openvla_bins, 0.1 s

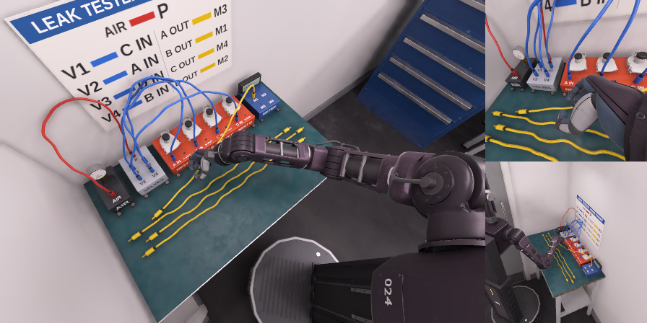R -148 39 670, -50 79 36, -53 -61 59, 10, tips 14 24 90, 14 56 92, 5 36 63, -8 34 55, -18 32 50. Base. Camera 1525, 4 -45 -89

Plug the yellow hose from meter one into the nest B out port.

115 140 122 136 121 113 30 128 128 128 128 128 128 128 128 128 128 128 128 128 128 128 128 128 128
